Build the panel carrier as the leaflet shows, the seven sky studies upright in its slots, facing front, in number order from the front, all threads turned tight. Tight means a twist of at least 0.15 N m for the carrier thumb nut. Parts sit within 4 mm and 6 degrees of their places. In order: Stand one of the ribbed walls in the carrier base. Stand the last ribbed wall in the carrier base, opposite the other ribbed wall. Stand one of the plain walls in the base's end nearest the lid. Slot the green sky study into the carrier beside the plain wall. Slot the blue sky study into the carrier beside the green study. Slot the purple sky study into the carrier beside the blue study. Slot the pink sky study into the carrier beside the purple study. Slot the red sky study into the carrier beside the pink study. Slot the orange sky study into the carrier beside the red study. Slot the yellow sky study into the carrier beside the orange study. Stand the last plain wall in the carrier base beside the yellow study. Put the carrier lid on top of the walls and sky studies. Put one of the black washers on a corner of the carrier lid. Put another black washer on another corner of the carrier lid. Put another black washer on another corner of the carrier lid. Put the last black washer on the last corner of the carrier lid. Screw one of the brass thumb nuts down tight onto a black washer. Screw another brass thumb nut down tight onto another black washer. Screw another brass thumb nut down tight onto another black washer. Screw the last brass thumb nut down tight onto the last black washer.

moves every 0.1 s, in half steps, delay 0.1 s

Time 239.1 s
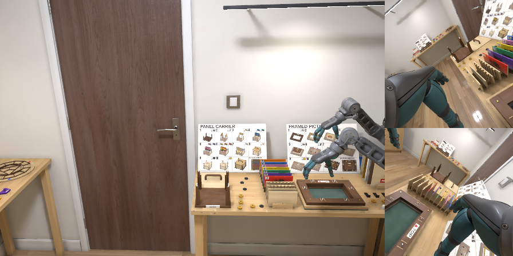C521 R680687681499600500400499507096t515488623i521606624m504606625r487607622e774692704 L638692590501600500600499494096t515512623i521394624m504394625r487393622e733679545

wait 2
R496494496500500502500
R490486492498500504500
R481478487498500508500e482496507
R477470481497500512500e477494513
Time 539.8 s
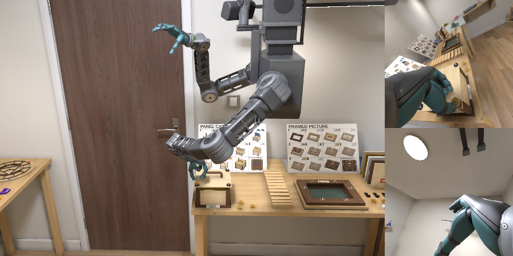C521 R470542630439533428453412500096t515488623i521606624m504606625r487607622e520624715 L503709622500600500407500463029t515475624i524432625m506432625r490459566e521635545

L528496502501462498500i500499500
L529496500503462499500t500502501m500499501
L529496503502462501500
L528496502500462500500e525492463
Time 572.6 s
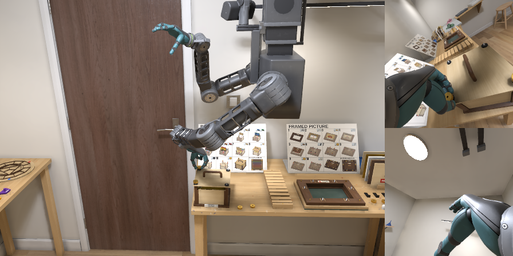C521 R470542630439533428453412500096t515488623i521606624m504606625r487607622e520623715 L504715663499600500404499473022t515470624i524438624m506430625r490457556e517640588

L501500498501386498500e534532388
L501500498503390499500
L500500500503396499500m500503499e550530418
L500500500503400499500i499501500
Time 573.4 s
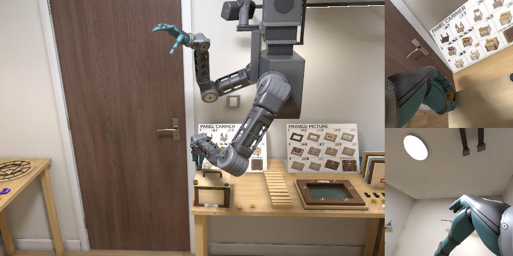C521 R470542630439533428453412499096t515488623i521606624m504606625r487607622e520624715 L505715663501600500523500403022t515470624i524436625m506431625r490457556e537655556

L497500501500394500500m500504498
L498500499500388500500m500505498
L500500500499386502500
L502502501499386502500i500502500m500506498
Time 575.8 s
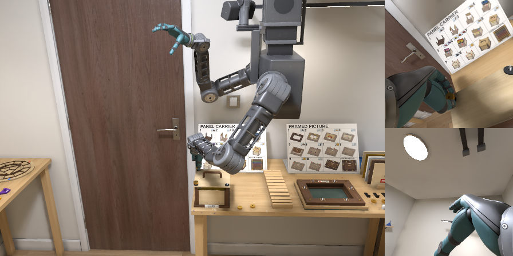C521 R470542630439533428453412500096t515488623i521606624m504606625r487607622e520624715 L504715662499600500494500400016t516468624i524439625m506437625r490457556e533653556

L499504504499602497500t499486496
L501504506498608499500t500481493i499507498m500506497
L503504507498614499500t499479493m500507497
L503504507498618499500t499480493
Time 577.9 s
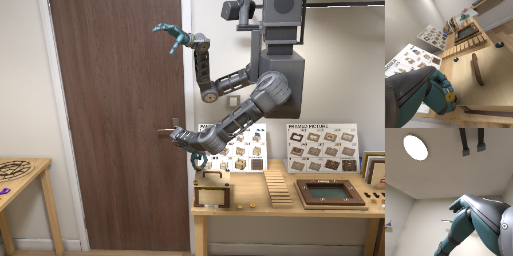C521 R470542630439533428453412500096t515488623i521606624m504606625r487607622e520624715 L503716663500600499417499444024t516472624i524435625m506432624r490457556e520645574

L501500498503394499500i500498500r500502505
L502498501503398499500m500499500r500501505e552532426
L502498501503402499500t500501500r500502506
L503500499503404499500i500499501m500499501r500501505
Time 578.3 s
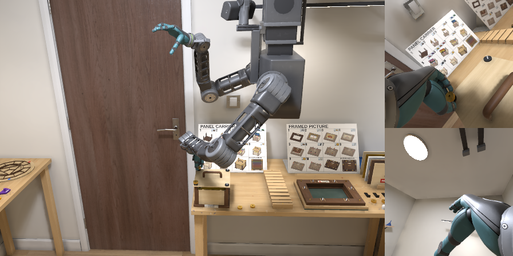C521 R470542630439533428453412500096t515488623i521606624m504606625r487607622e520624715 L503715663500600499471499404025t516473624i524433625m506433624r490459560e527649561

L502500501503404499500m500499501
L502500501502400501500t499501500r500500503e595558506
L502502501500396500500
L502502501500392500500
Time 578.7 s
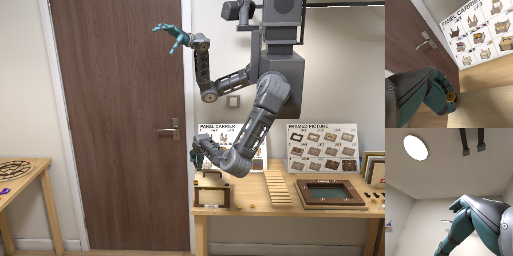C521 R470542630439533428453412500096t515488623i521606624m504606625r487607622e520623715 L504715663501600500540500409027t515474624i524432626m506432625r490460565e543659556

L502502501499388502500t500496501i500506500m500505500
L502500501499386502500
L502500501498396499500t500495500m500505500e572522601
L502500501497436501500t500496499i499503499m500501499
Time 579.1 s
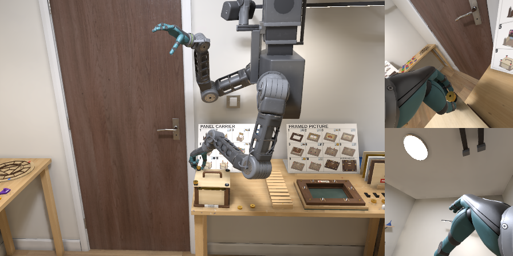C521 R470542630439533428452412499096t515488623i521606624m504606625r487607622e520623715 L504716663501600501594500466022t515472625i524435626m506435625r490460566e565670571

L503500499496488502500t501490497i499505498m500504498r500500498
L503502499497548501500t502486495i499507497m500505497r500500497
L500502500497590501500t501492497i499506498m500504498e438484413
L498502499499610502500t501491497i499507498m500505498r500500497
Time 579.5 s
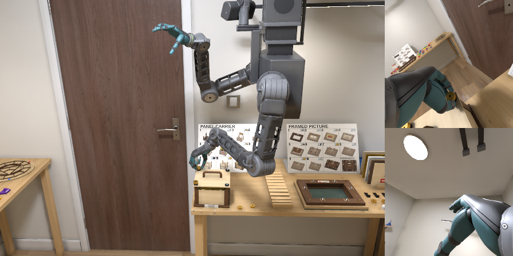C521 R470542630439533428453412499096t515488623i521606624m504606625r487607622e520623715 L504716663500600500598500478017t515468624i524436625m506437625r490460564e568670575

L500502500500614500500t501485495i498510497m500507497r500500497
L502502501501612498500t502478492i498513496m500510496
L502502501499608497500t502474490i497515495m500511495r500500497
L502500501498602499500t503475490
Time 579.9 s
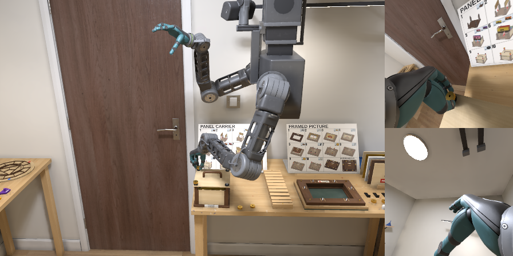C521 R470542630439533428453412500096t515488623i521606624m504606625r487607622e520624715 L504716663499600500544500410016t515468623i524437625m506438624r490460561e542658556

L502502501498598499500m499512495r500499497
L500502500499598497500t504476491
L502502501499598497500t503478492i498513496m500510496r500499498
L502502501498602499500t503481493i498512496m500509497r500499499
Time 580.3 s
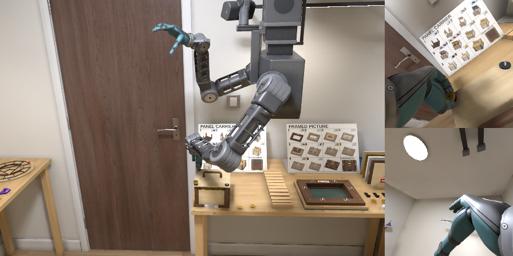C521 R470542630439533428453412500096t515488623i521606624m504606625r487607622e520624715 L503716663500600500483499401015t514468623i524437625m505438624r490459557e528650558

L502502501498608499500t502483495i499511497m500507498r500499499
L502502501498612499500t502484495i498510497m500507498r500499499
L503502499500614500500t502486496i498509498m501506498r500499499
L503502499499614502500t502487496i498507498m501504498e476462614
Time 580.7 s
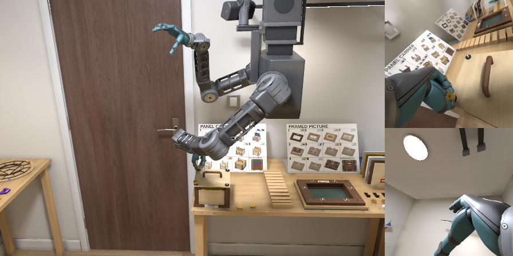C521 R469542630439533428453412500096t515488623i521606624m504606625r487607622e520624715 L503716663500600500419500441016t514469624i524438625m505438624r490458556e519644576

L503502499497614501500t502488497i499506498
L502502501497600501500t502489497i499505498m500503499
L502502501497558501500t502488497
L501502498499520502500t501487496i499506498m500504499
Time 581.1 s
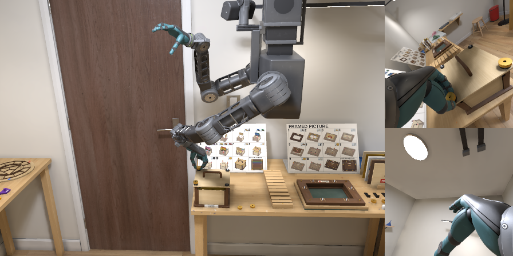C521 R470542630439533428453412500096t515488623i521606624m504606625r487607622e520624715 L503716664501600500403500522017t515470624i524438625m506438624r490457555e516636600

Lt501485495i499507498m500505498
L501502498500500500500t501484495
Lt502483495i499508498
Lt502482495m500506498
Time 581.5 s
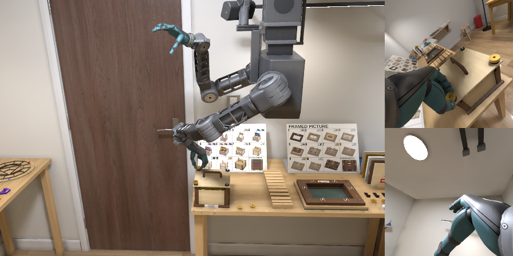C521 R470542630439533428453412500096t515488623i521606624m504606625r487607622e520624715 L503716663500600500403500526017t514469624i524438625m506438624r490457555e516636601

Lt501488497i499505499m500504499
L500500500t500497500i499501500m500501500
L498500499500484500500t500502500i500498500m500498500
L498500499502442501500t500504500i500496500m500496500
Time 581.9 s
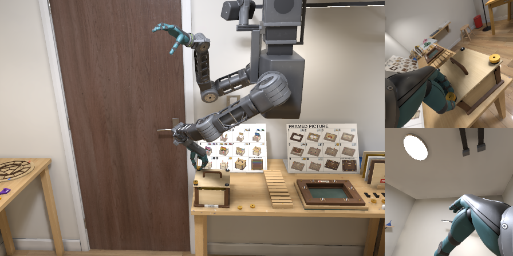C521 R470542630439533428453412500096t515488623i521606624m504606625r487607622e520624715 L503715663500600500403501525018t514470624i524437626m506438625r490457555e516636600

L499502497502404501500e496526406
L499500497501388498500
L498498499503386499500t501501500i500498500m500498500r500501504
L500498500503386499500t501501500m500498500r500501505
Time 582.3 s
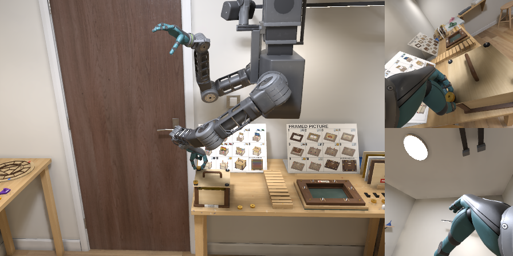C521 R470542630439533428453412500096t515488623i521606624m504606625r487607622e520623715 L503716663500600499409500459025t514474624i524434626m506434625r490457556e517642579

L499500497503386499500i500498500r500501506
L500500500503386499500r500501505
L502498501503390499500r500501505e572550428
L502498501504394501500m500499501r500501504e590562452
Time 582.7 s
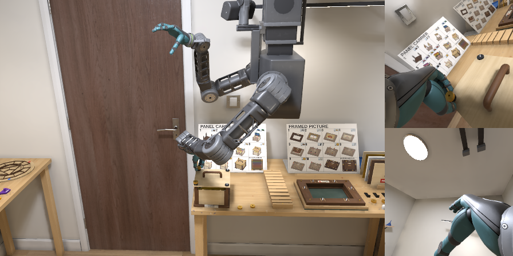C521 R470542630439533428453412500096t515488623i521606624m504606625r487607622e520623715 L503716662500600499458499409027t515474624i524432626m506432625r490459562e524647563

L502498501503398502500
L498496499502398501500
L499498502502396501500e605560520
L502500504502394501500
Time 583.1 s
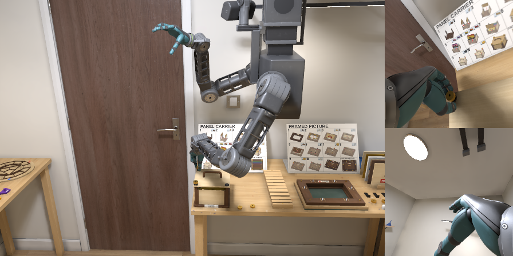C521 R469542630439533428453412500096t515488623i521606624m504606625r487607622e520623715 L503716662501600499540499408028t515474624i524432626m506431626r490460566e547662558

L502498501502392501500
L497496501501390503500t500495500i500506500m500506500e591538580
L499498502499386502500
L499496502499410502500e553512586
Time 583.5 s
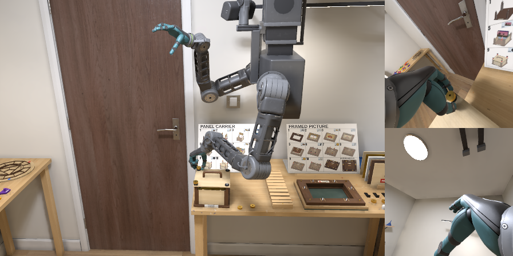C521 R470542630439533428453412500096t515488623i521606624m504606625r487607622e520624715 L504716663501600500593499463023t515472624i524434626m506434626r490460566e567670574

L502498501499454502500t501495499i499503499m500502499
L498500496498512503500t502484495i498509497m500508496r500500498
L498500499498568503500t502482494i498510497m500508496r500500497
L498500499499600502500t501488496i499508498m500505498e428480403
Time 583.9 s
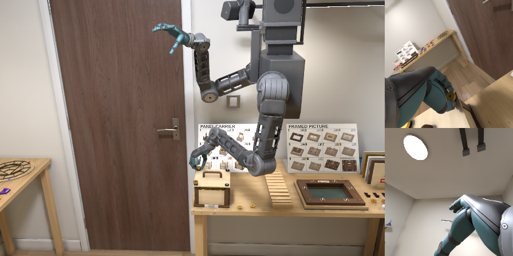C521 R470542630439533428453412499096t515488623i521606624m504606625r487607622e520623715 L504716663501600500599499487017t515469624i524436626m506438625r490460566e570671578

L498500499500612500500t500487496i499509497r500500497
L498500499500614500500t500486495i498510497m500505498r500500497
L500500500500610500500t500484494m500506497
L500500500501604498500t500483494i498510497m500507497r500500497
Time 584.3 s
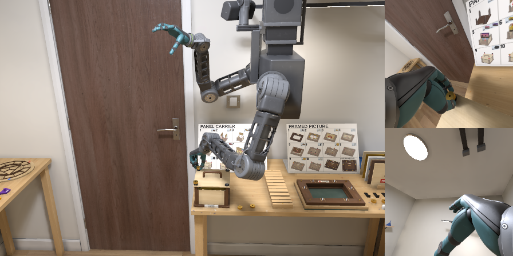C521 R470542630439533428453412500096t515488623i521606624m504606625r487607622e520624715 L504716663500600499562499422016t516468624i524436625m506438624r490459562e552664560

L500500500501600498500
L500500500501598498500t501483494i498511496r500499497
L500500500500598500500
L500500500498600499500
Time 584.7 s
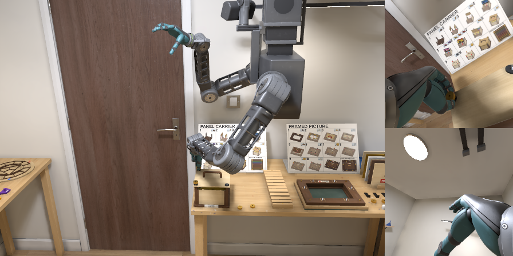C521 R470542630439533428453412500096t515488623i521606624m504606625r487607622e520624715 L503716663500600500485500401016t515468623i524436625m506438624r490459558e528649559

L500500500498604499500m500508497r500499499
L500500500498610499500t501481493i498512496m500509496
L502500501498614499500r500499499
L502500501498614499500t502480493
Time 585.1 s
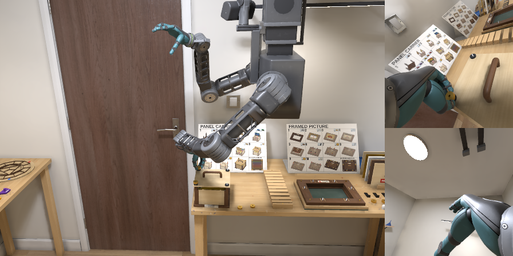C521 R470542630439533428453412500096t515488623i521606624m504606625r487607622e520624715 L503716663500600500420500440016t514468623i524436625m506438624r490458557e518643578

L502500501500614500500i498512496
L503500499499614502500t502484494i499510497m500507497
L503500499497586501500t502482494i498511497m500508497
L501500498497540501500t502481493
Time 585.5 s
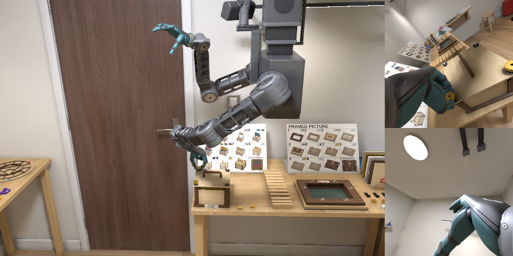C521 R469542630439533428453412500096t515488623i521606624m504606625r487607622e520624715 L503716663500600501400500508016t514468623i524437625m506438624r490457556e516638596

Li498510497
Lt502482494m500507497
Lt502483494i499509497m500506497
Lt501492498i499504499m500503499
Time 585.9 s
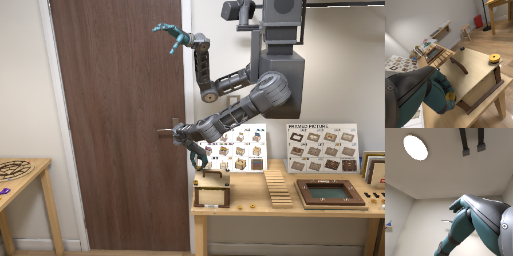C521 R470542630439533428453412500096t515488623i521606624m504606625r487607622e520624715 L503716663501600500403501526016t514469623i524437625m506438624r490457556e517636601

L499498497t500501500i499500500m500499500
L499498497500472500500t500502500i500497500m500498500
L498498499502432501500t500503500i500496500m500496500
L497500498502404501500e500528406
L499500497502396501500
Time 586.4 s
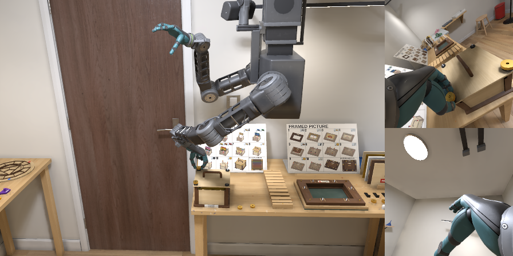C521 R470542630439533428453412500096t515488623i521606624m504606625r487607622e520624715 L503716663500600500400500495023t514472624i524434625m506435625r490457556e517639595

L498500499503394499500
L500500500503394499500
L498500499503392499500e534526400
L500498500503392499500
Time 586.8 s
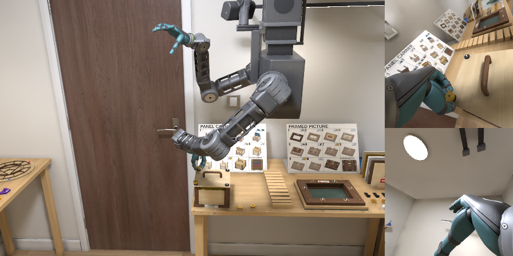C521 R470542630439533428453412500096t515488623i521606624m504606625r487607622e520624715 L503716663500600499438499421025t514473624i524433625m506434625r490457556e522646569

L501498498503396499500m500499500r500501502e551530424
L502498501504400501500e571544444
L502498501504402501500
L500496500504400501500t500501500r500500501e586552483
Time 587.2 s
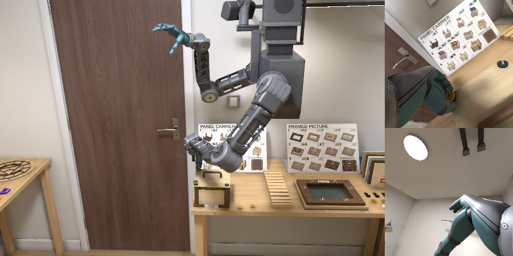C521 R470542630439533428453412500096t515488623i521606624m504606625r487607622e520623715 L503716662501600499506499400025t514473624i524432625m506433625r490458558e535654557

L499496502502398501500t501501500r500501504
L502496501502396501500m500499500r500501505
L499496502502394504500t501497501m500504501r500501507
L500496500501394503500m500504501
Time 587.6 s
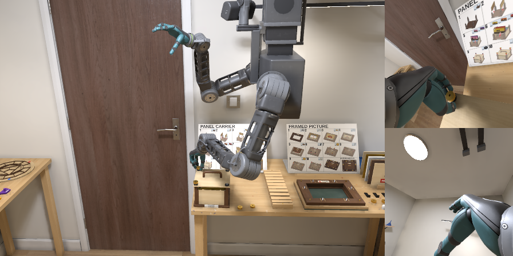C521 R470542630439533428453412500096t515488623i521606624m504606625r487607622e520624715 L504716662502600500565499424026t515473624i524432625m506433625r490459562e550663559

L501496503501410503500m500504500
L499496502501450503500t500497499i500502500m500501499
L497498498501500503500t501487496i499508498m500506497r500500498
L497500498501556503500t502476491i498514496m500512495r500500497
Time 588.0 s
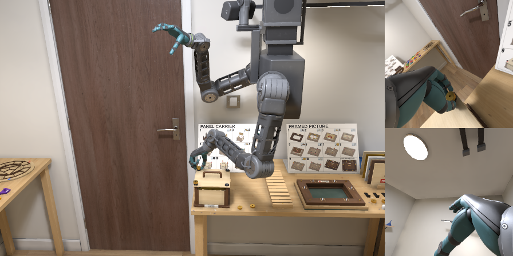C521 R470542630439533428453412499096t515488623i521606624m504606625r487607622e520623715 L504716663501600500593499464020t515470624i524433625m506436625r490460566e566670572

L497500501499594502500t502476491e413466422
L497498501500606500500t502474489i498514496m499512495r500500497
L497498501500606500500t504466484i498518494m499516493r500500497
L497498501503602499500t504461479i497521492m499518491
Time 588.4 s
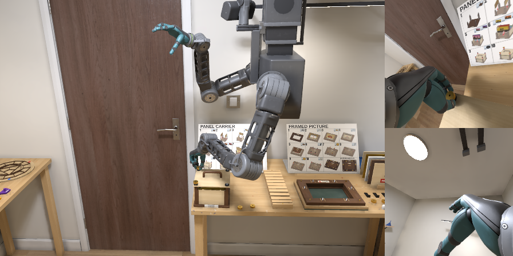C521 R470542630439533428453412500096t515488623i521606624m504606625r487607622e520624715 L504716663500600499553499415015t516467623i524436625m505439624r490459562e552664560

L497498501503594499500t504460479i497522492m500519491r500500497
L499496502503562499500
L499496502i495522491r500499497
Lt504462480i494521492
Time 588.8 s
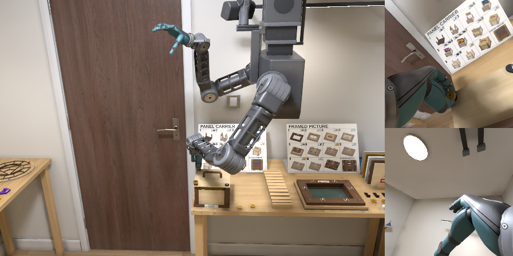C521 R469542630439533428453412500096t515488623i521606624m504606625r487607622e520624715 L503716663500600500501500400014t516466624i527437625m508439625r490459559e533653557

Lt504464482i495519493m497517492r500499498
L501498498500502500500t504467484i496518493m498516492r500499499
L502498501500508500500t504469486i495517494m499515493
L499500502500516500500t504470487r499499499
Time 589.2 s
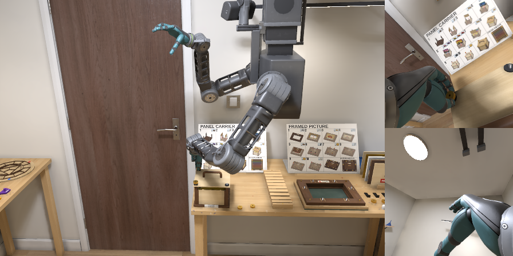C521 R470542630439533428453412500096t515488623i521606624m504606625r487607622e520624715 L503716663500600501498501400014t515467624i525436625m506439625r490458556e533652557

L500500500498524499500t504470487i496516494m499514493
L502502501498532499500t503471487
L502502501500538500500m499513494
L500500500500538500500t502469486i497518494m500513494
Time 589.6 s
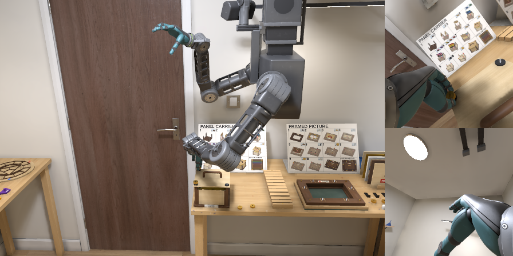C521 R470542630439533428453412500096t515488623i521606624m504606625r487607622e520624715 L503716663500600500480500402014t517467624i524436625m506440624r489457556e530651559

L500500500500536500500t502468485i497519493m500514493
L503502499500534500500t502467484
L503502499499532502500
L503502499497530501500
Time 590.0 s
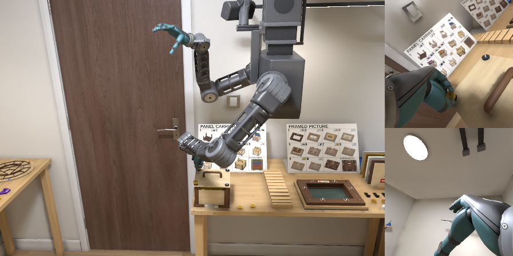C521 R469542630439533428453412500096t515488623i521606624m504606625r487607622e520624715 L503716663500600501455501411014t516466624i524436625m506439624r489457556e526649563

L503502499498526499500
L501502498498524499500
L503502499500524500500
L503502499500524500500t503468485
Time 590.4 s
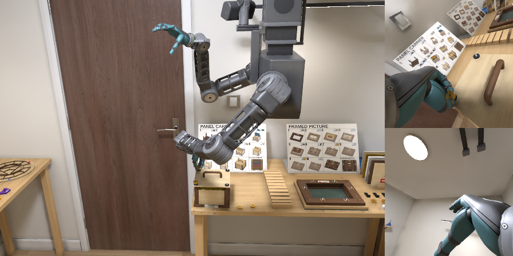C521 R469542630439533428453412500096t515488623i521606624m504606625r487607622e520624715 L503716663500600501437501422014t516467624i524436625m506439624r489457556e523647569

L501500498500524500500
L501502498497524501500
L503502499497524501500
L502502497500522500500
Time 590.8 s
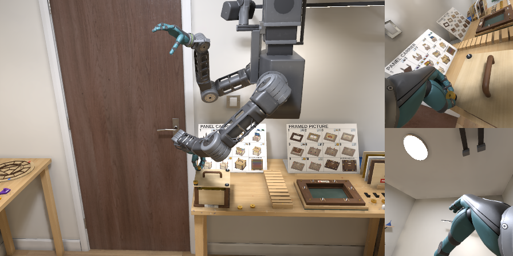C521 R470542630439533428453412500096t515488623i521606624m504606625r487607622e520624715 L503716663500600500426500433014t516467624i524436625m506439624r489457556e521646573

L502500497500522500500
L502502497497524501500
L502502497497524501500
L502500497500524500500
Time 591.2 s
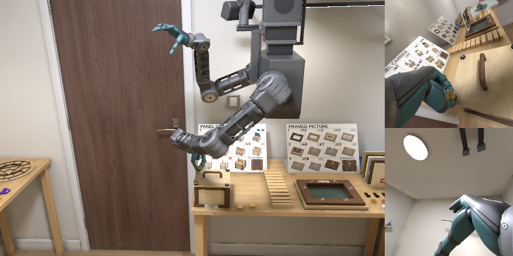C521 R469542630439533428453412500096t515488623i521606624m504606625r487607622e520624715 L503716663500600500415500447014t516467624i524436625m506439624r489457556e520645577

L502502497500524500500
L502502497497524501500
L502502497497522501500
L502502497499522502500
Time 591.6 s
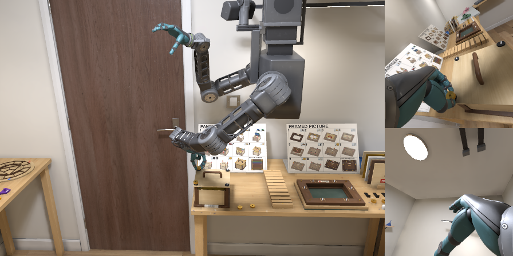C521 R469542630439533428453412500096t515488623i521606624m504606625r487607622e520624715 L503716663500600500407501464014t516467624i524436625m506439624r489457556e518643584

L502502497500524500500
L502502497498524499500
L502502497497524501500
L502500497499524502500
